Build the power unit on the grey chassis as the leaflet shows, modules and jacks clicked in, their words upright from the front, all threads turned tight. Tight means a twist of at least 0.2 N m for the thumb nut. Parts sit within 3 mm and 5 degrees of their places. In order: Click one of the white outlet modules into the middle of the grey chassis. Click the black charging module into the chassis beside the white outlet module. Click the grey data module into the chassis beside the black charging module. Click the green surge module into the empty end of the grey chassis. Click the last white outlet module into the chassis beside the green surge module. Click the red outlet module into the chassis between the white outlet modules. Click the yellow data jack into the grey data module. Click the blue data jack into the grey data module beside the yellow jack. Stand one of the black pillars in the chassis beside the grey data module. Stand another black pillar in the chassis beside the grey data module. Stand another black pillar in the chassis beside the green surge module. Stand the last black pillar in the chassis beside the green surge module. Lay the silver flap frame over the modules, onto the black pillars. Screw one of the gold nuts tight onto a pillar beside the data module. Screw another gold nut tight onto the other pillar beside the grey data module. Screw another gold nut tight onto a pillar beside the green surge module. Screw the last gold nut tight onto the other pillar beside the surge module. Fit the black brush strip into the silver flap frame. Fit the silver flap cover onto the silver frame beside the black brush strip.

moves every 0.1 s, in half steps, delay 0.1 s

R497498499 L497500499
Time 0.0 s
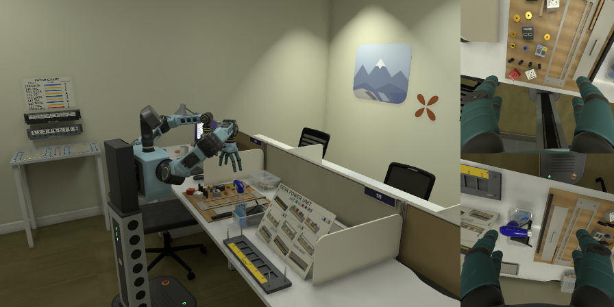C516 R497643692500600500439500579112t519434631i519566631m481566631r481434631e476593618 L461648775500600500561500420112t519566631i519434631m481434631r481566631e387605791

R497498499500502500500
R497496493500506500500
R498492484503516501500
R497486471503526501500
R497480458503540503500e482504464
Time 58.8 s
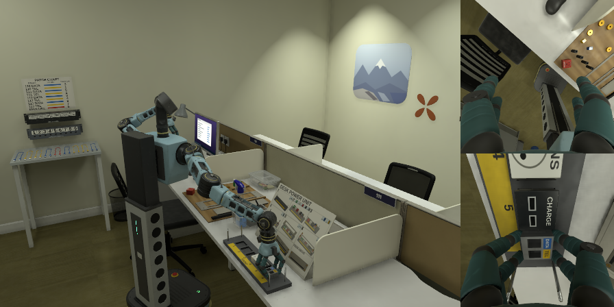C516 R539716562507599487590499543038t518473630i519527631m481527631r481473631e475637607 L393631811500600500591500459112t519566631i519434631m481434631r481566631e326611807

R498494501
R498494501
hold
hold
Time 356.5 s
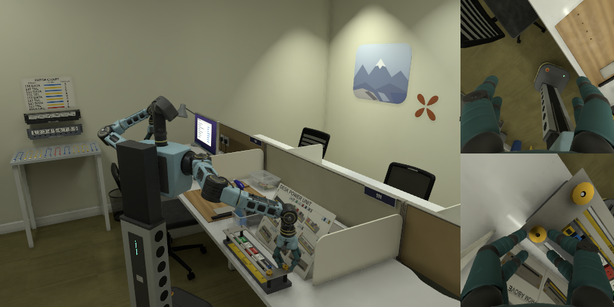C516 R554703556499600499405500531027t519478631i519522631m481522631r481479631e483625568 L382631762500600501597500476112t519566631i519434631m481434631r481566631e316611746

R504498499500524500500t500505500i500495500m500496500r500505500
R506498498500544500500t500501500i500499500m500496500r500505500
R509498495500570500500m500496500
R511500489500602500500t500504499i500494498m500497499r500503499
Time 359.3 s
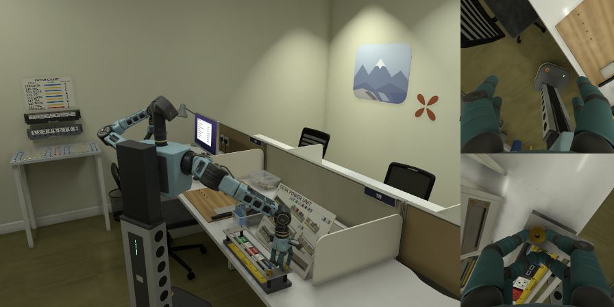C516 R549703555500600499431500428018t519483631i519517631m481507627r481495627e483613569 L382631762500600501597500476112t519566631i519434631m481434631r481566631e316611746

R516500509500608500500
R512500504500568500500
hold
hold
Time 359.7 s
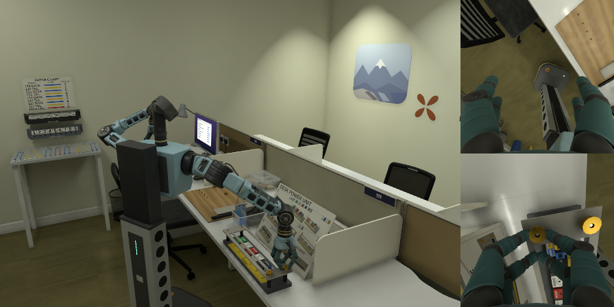C516 R552703557500600499403499476018t519483631i519518631m481507627r481495627e487610570 L382631762500600501597500476112t519566631i519434631m481434631r481566631e316611746

hold
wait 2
Rt500506498i500490497m500497499r500503499
R500500500500494500500t500499500i500499500m500501500r500501500
R498500501500486500500t500498500i500502500m500502500r500498500
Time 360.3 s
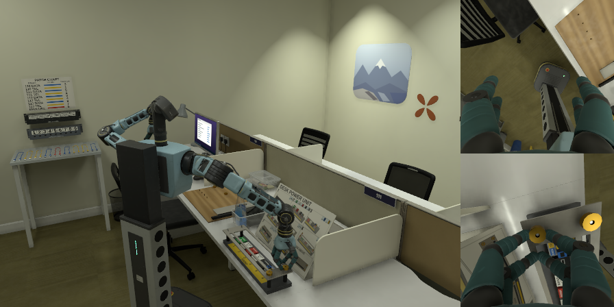C516 R552703557500600499402499479019t519483631i519518631m481507628r481495627e487610570 L382631762500600501597500476112t519566631i519434631m481434631r481566631e316611746

R496500500500476500500t500496500i500504500m500504500r500496500e490508495
R492500497500454500500t500493500i500506499m500509501r500489501
R489498494500430500500t500495500i500506499m500511502r500487503
R486498491500398500500m500511502r500488503
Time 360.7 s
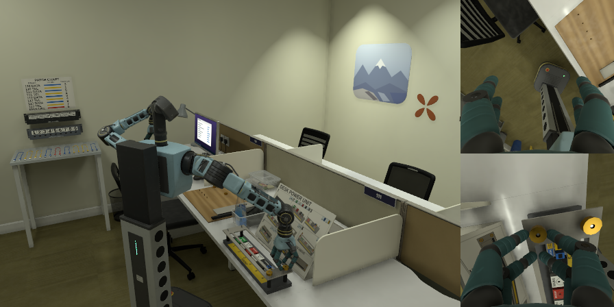C516 R551703557500600499405499469027t519479631i519522631m481511628r481490627e486611570 L382631762500600501597500476112t519566631i519434631m481434631r481566631e316611746

R484498487500374500500i500501500m500508502r500492503
R485498482502356499500i500498500r500495501
R486498480500348500500r500497501
R491498476500344500500
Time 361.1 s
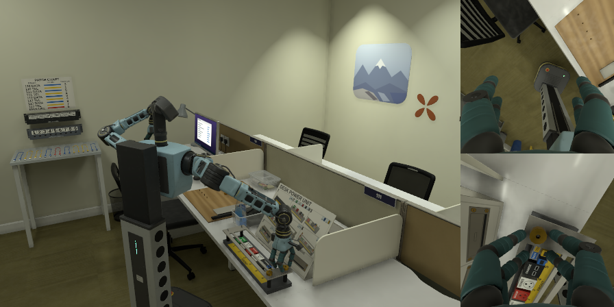C516 R549703555500600499439499421033t519476631i519525631m481522630r481479631e483613569 L382631762500600501597500476112t519566631i519434631m481434631r481566631e316611746

R495500476500342500500
R501500476500342500500r500499500
R506500476500342500500
R511500479500344500500
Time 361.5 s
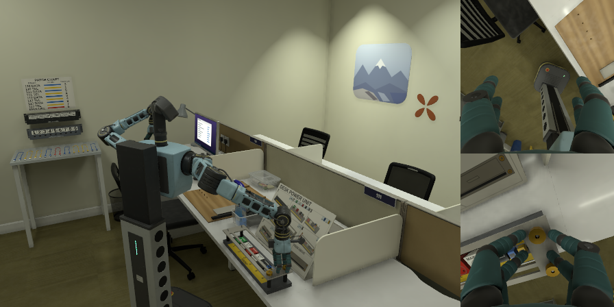C516 R548703551500600500518500402031t519476631i519524631m481523631r481477631e481616568 L382631762500600501597500476112t519566631i519434631m481434631r481566631e316611746

R517498483500344500500
R520498486500342500500
R522498491500342500500
R524500495500342500500
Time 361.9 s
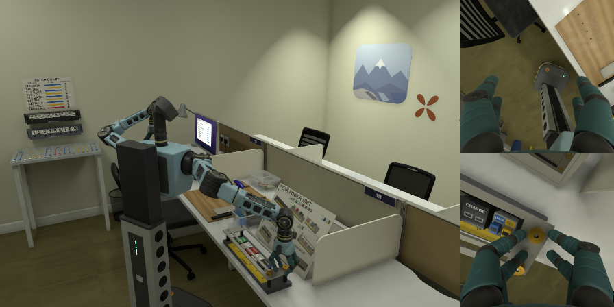C516 R551703548500600500585500448031t519476631i519524631m481523631r481477631e482620568 L382631762500600501597500476112t519566631i519434631m481434631r481566631e316611746

R524500501500342500500
R524500506499342498500
R521498511499342498500
R519498516499344498500
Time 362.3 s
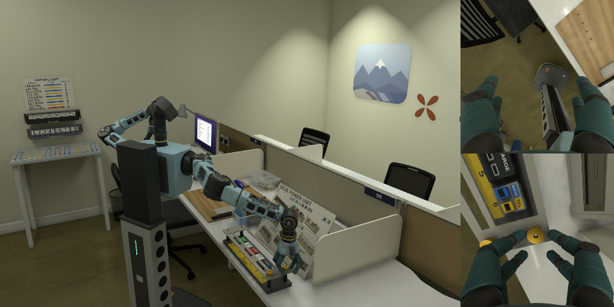C516 R554703548500600501596500530031t519476631i519524631m481523631r481477631e486624569 L382631762500600501597500476112t519566631i519434631m481434631r481566631e316611746

R514498520500344500500
R511500522498344501500
R505500524500342500500
R501498525500342500500
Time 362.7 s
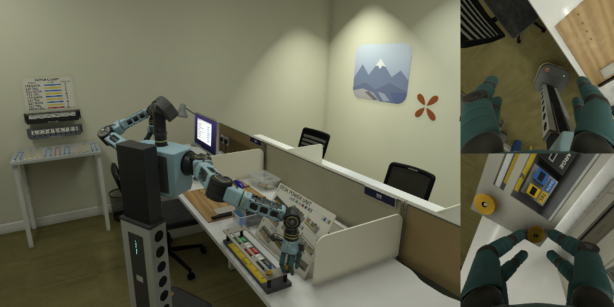C516 R557703550500600501542500591031t519476631i519524631m481523631r481477631e487625569 L382631762500600501597500476112t519566631i519434631m481434631r481566631e316611746

R495498526500342500500
R490498523500342500500
R486498520499348498500
R487498516500368500500
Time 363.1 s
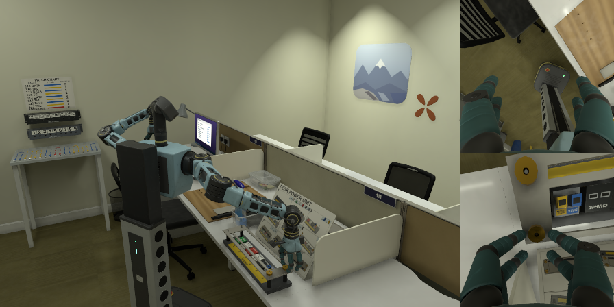C516 R557703554499600500460500591031t519476631i519524631m481523631r481477631e486625569 L382631762500600501597501476112t519566631i519434631m481434631r481566631e316611746

R488498513500396500500
R490500508500432500500
hold
R496500501
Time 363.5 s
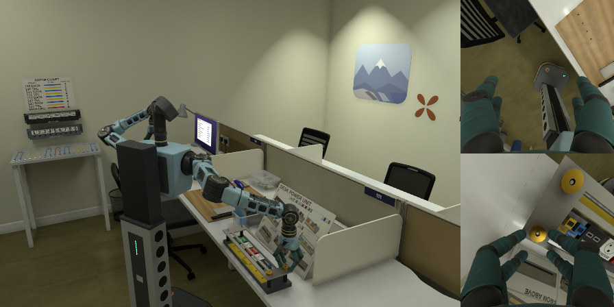C516 R555703556500600499414500551031t519476631i519524631m481523631r481477631e484625568 L382631762500600501597501476112t519566631i519434631m481434631r481566631e316611746

hold
hold
hold
R500498500500504500500t500505500i500496500m500496500r500505500
R500498500500506500500
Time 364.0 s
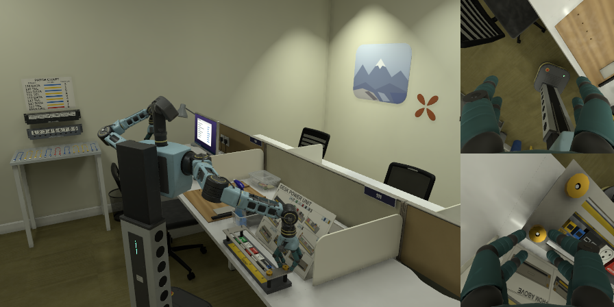C516 R555703556500600500411500545031t519476631i519523631m481523631r481477631e483625568 L382631762500600501597500476112t519566631i519434631m481434631r481566631e316611746

R502498499500514500500t500505500i500496500
R502500499500524500500t500505500i500496500m500496500r500505500
R505500496500544500500t500505500i500496500m500496500r500504500
R508500493500568500500t500499500i500501500r500504500
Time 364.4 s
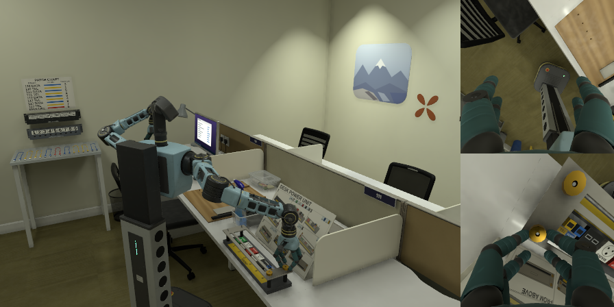C516 R555703556500600500415500552021t519482631i519520631m481518631r481483631e484625568 L382631762500600501597500476112t519566631i519434631m481434631r481566631e316611746

R510500487500600500500t500502499i500496499r500503499
R511500483500628500500t500507497i500489496m500492497r500508496
R509498479500646500500t500512496i500482494m500486495r500514494
R506498476500654500500t500513495i500482493m500486494r500514494
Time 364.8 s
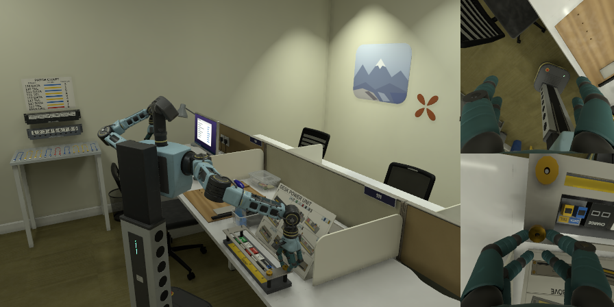C516 R557703554499600500453500588020t518482631i519519631m481513629r481488629e486625569 L382631762500600501597500476112t519566631i519434631m481434631r481566631e316611746

R500498477500656500500i500482493
R495498476500656500500
R489498478500658500500
R485498482500658500500e492498497
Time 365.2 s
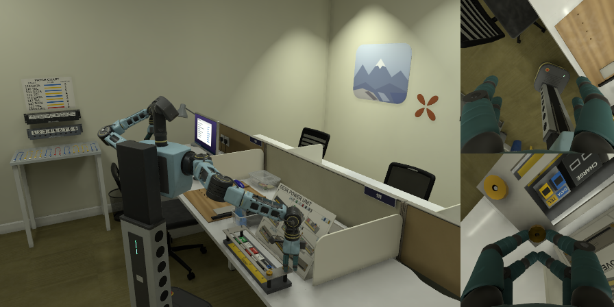C516 R557703550499600501533500594019t518483631i519518631m481507627r481495627e488625569 L382631761500600501597501476112t519566631i519434631m481434631r481566631e316611746

R482498486500658500500e485496495
R479498489500658500500e484496493
R476498494500658500500
R474498499500658500500
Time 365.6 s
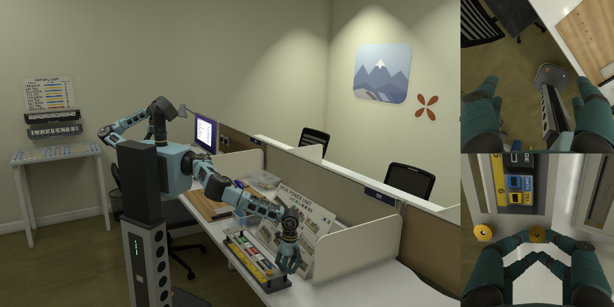C516 R555704547500600501593500538019t518483631i519518631m481507627r481495627e486624569 L382631761500600501597501476112t519566631i519434631m481434631r481566631e316611746

R474498506500658500500
R476498511500658500500
R481498516500658500500
R482498520500658500500
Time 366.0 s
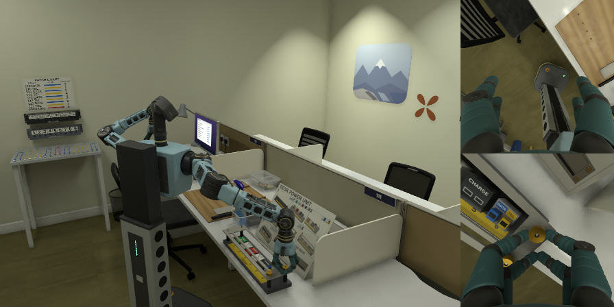C516 R550704547500600500590500456019t518483631i519518631m481507627r481495627e482622568 L382631761500600501597500476112t519566631i519434631m481434631r481566631e316611746

R487498522500658500500
R490498525502658499500
R497498527502658499500
R502498527499658498500
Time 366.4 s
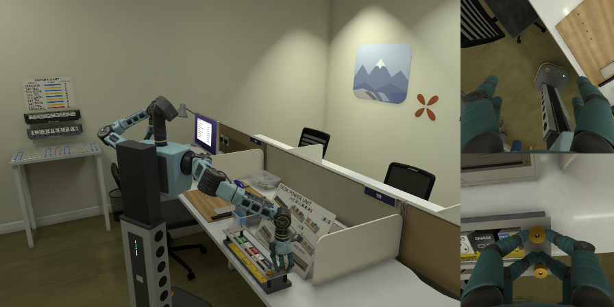C516 R548704551500600500527500404019t518483631i519518631m481507627r481495627e481618567 L382631761500600501597500476112t519566631i519434631m481434631r481566631e316611746

R506498528500658500500
R512498525499656498500
R517498521500656500500
R520498518499652498500
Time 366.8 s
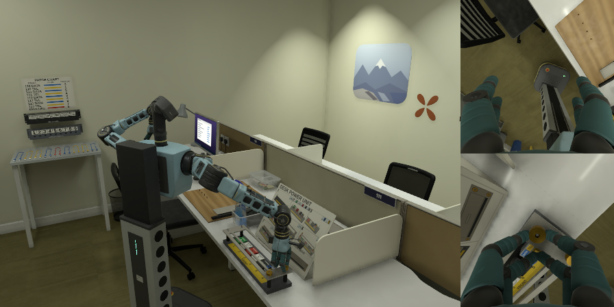C516 R549704555500600499446499416019t518483630i519518631m481507627r481495627e482614568 L382631762500600501597500476112t519566631i519434631m481434631r481566631e316611746

R518498514500634500500
R516498509499606498500
R510498505499568498500
hold
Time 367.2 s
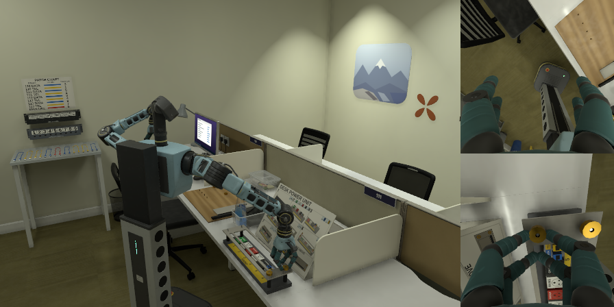C516 R551704557499600499405499470019t518483630i519518631m481507627r481495627e486611570 L382631762500600501597500476112t519566631i519434631m481434631r481566631e316611746

R503498501i499481493
hold
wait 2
R500498500500498500500t500509497i499486495m500496498r500504498
R500498500500494500500t500503499i500495498m500499499r500501499
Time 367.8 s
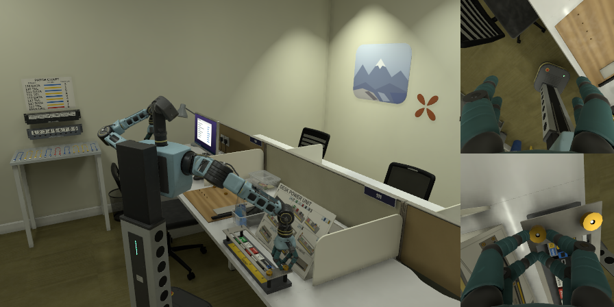C516 R552704557500600499402500480019t518484630i519519631m481507627r481495627e487611570 L382631762500600501597500476112t519566631i519434631m481434631r481566631e316611746

R498498501500486500500t500499500i500501500m500501500r500499500
R496498500500476500500t500497500i500503500m500503500r500497500
R492498497500456500500t500494500i500504500m500505500r500495500e484510493
R490500495502432499500t500493500i500505499m500511502r500488502
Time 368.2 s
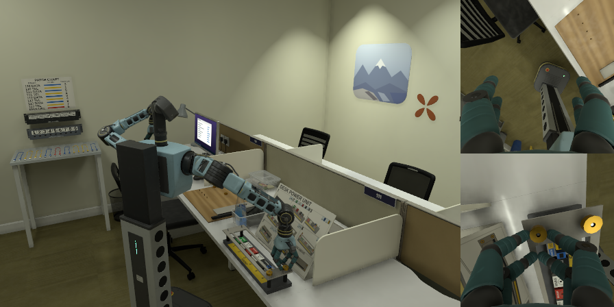C516 R552703557500600499404499472024t518482630i519522631m481509627r481493627e487611570 L382631762500600501597500476112t519566631i519434631m481434631r481566631e316611746

R484500491500398500500t500496500i500503500m500512503r500487503
R482498488500370500500i500501500m500510503r500489503
R483498483500350500500i500499500r500493502
R486498480500342500500m500504501
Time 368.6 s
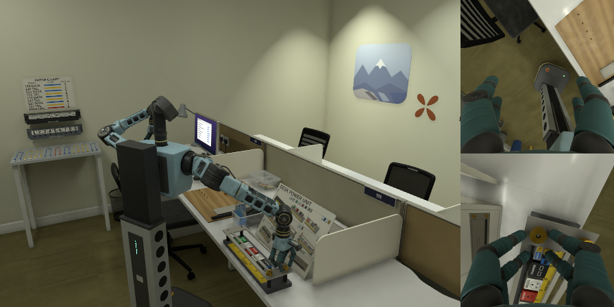C516 R550703555500600499432500427032t518476631i519525631m481520630r481480630e483613569 L382631762500600501597500476112t519566631i519434631m481434631r481566631e316611746

R491500476500340500500i500499500r500497501
R496500474500338500500
R503500473500338500500
R508498476500338500500
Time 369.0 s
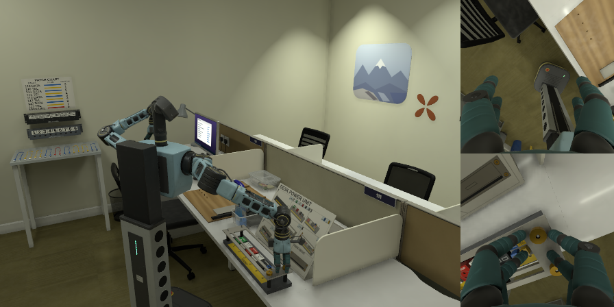C516 R548703552500600500510500401031t518476631i519524631m481523631r481477631e481616568 L382631762500600501597500476112t519566631i519434631m481434631r481566631e316611746

R514498480500338500500
R517498483500338500500
R521500488500338500500
R522500491500338500500
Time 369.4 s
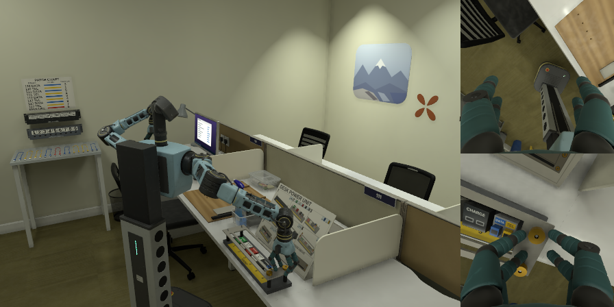C516 R550703548500600501582500443031t518476631i519524631m481523631r481477631e482620568 L382631762500600501597500476112t519566631i519434631m481434631r481566631e316611746

R525500497500338500500
R524498501499338498500
R523498508499338498500
R520498514499338498500
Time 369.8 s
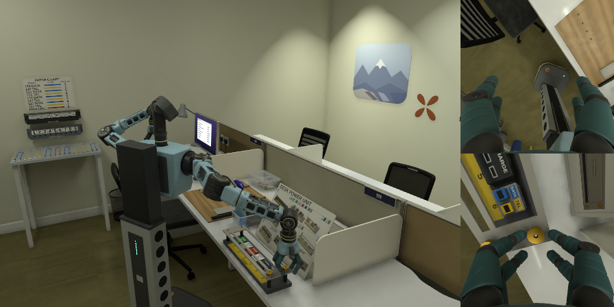C516 R554703548500600501596500526031t518476631i519524631m481523631r481477631e485623569 L382631762500600501597500476112t519566631i519434631m481434631r481566631e316611746

R517498517499338498500
R514500520498338501500
R509500524500338500500
R504500526498338501500
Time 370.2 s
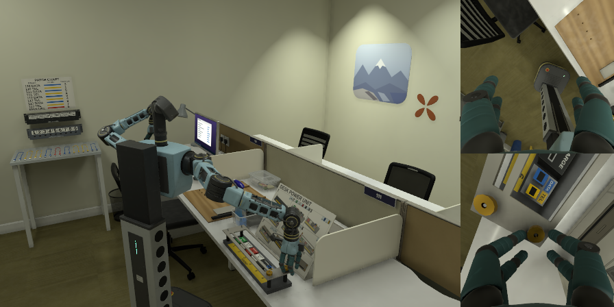C516 R557703550500600501542500591031t518476631i519524631m481523631r481477631e487625569 L382631762500600501597500476112t519566631i519434631m481434631r481566631e316611746

R499498526500338500500
R493498526500338500500
R487498522500338500500
R484498519500344500500
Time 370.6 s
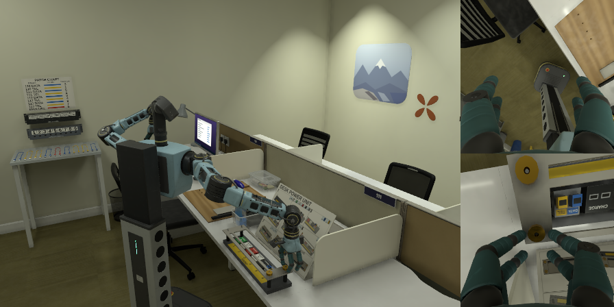C516 R557703554499600500458500591031t518476631i519524631m481523631r481477631e487625569 L382631762500600501597501476112t519566631i519434631m481434631r481566631e316611746

R484498515500364500500
R485498510500394500500
R490500506500432500500
hold
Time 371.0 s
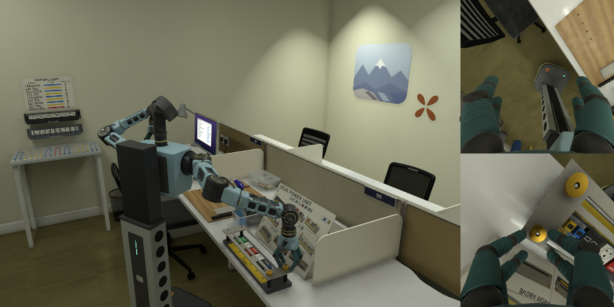C516 R555703556499600499409500542031t518476631i519524631m481523631r481477631e484625568 L382631762500600501597501476112t519566631i519434631m481434631r481566631e316611746

hold
hold
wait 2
R497498499t500511500i500489500m500489500r500511500
hold
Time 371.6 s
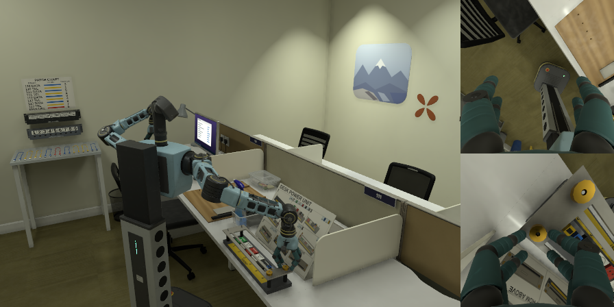C516 R555703557499600499405500532031t518476631i519524631m481523631r481477631e483625568 L382631762500600501597500476112t519566631i519434631m481434631r481566631e316611746

Rt500508500i500492500m500492500r500508500
Rt500505497i500488495m500491496r500509496
R499500498t500516491i500472485m500478487r500522487
Rt500525485i500460473m500467476r500533476
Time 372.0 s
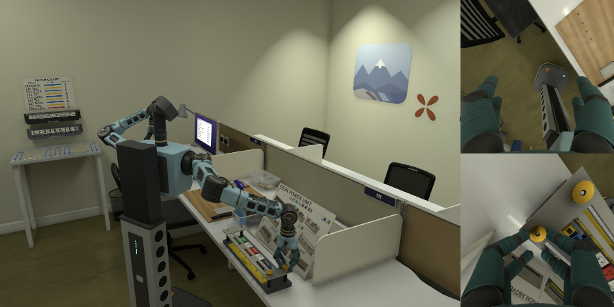C516 R554703557499600499405500532020t518483631i519519632m481513630r481487630e483625568 L382631762500600501597500476112t519566631i519434631m481434631r481566631e316611746

Rm500473480r500527480
Rt500526487i500460473m500474482r500526482
hold
hold
R499498498499508498500
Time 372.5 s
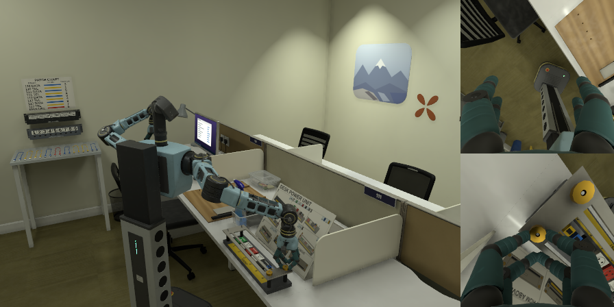C516 R554704557499600500405499533017t518484629i519517631m481505626r481495626e483625568 L382631762500600501597500476112t519566631i519434631m481434631r481566631e316611746

R501498497499520498500
R503498497500538500500
R507498495500556500500
R508498493500576500500
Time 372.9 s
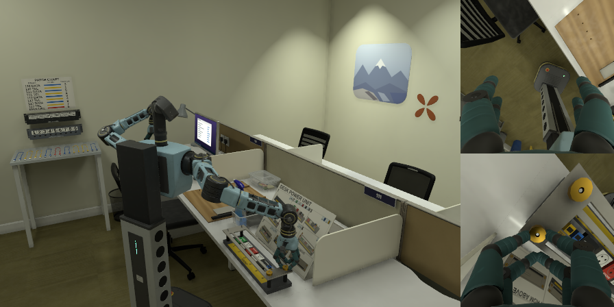C516 R555704556500600500409500540017t518484629i519517631m481505626r481495626e483625568 L382631762500600501597500476112t519566631i519434631m481434631r481566631e316611746

R509498490500592500500
R508498488500602500500
R506498487500608500500
R505498485499608498500
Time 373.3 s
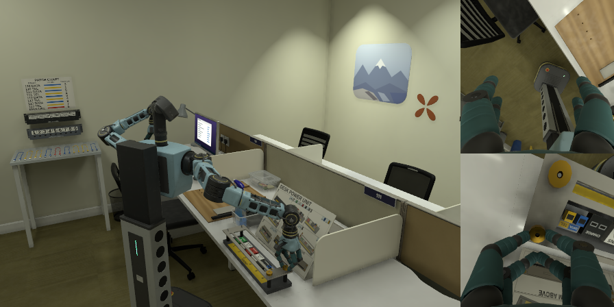C516 R556704555499600500435499576017t518484630i519517631m481505626r481495626e485625569 L382631762500600501597501476112t519566631i519434631m481434631r481566631e316611746

R503498486497610499500e505502502
R499498486498610501500e505504502
R497498486500610500500
R495498487500610500500
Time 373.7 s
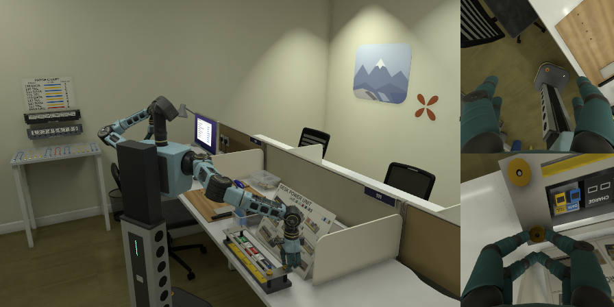C516 R557704552500600500487500599017t518484630i519516630m481505626r481495626e487625569 L382631761500600501597501476112t519566631i519434631m481434631r481566631e316611746

R493498488500610500500
R491496488500610500500
R489496489500608500500
R488498492500602500500
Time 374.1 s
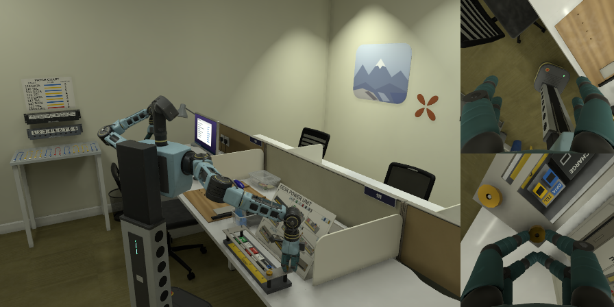C516 R557704550500600500545500590017t518484630i519516630m481505626r481495626e487625569 L382631761500600501597501476112t519566631i519434631m481434631r481566631e316611746

R488498496500592500500
R489498498500578500500
R492496501500566500500
R492496501500560500500
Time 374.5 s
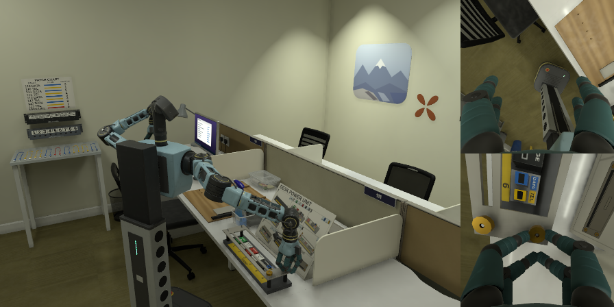C516 R555704548500600500583500556017t517484630i519516630m481505626r481495626e486624569 L382631761500600501597501476112t519566631i519434631m481434631r481566631e316611746

R493496503500556500500
R493498505500554500500
R493498505502554499500
R493498505502554499500
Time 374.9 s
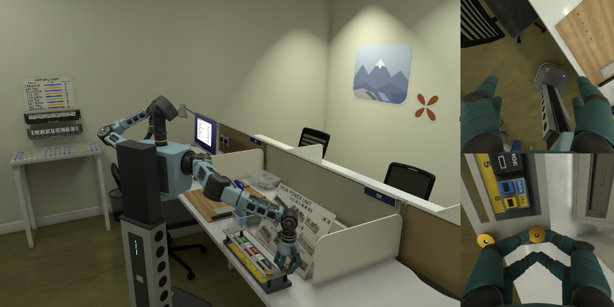C516 R554704547500600500596500528017t517483630i519516630m481505626r481495626e485624568 L382631761500600501597501476112t519566631i519434631m481434631r481566631e316611746

R494498507502552499500
R496496506500542500500
R497496508500532500500
R498496507500524500500t502526487i499461474
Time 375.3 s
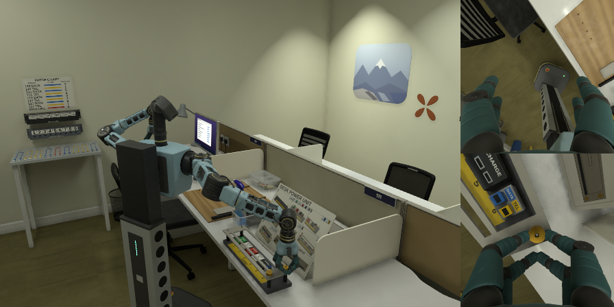C516 R553704547500600500600500500017t517483630i519516630m481505626r481495626e484623568 L382631761500600501597500476112t519566631i519434631m481434631r481566631e316611746

R501498502500498500500i499461474
Ri499461474
Rt500527486i499461473
Ri499461473
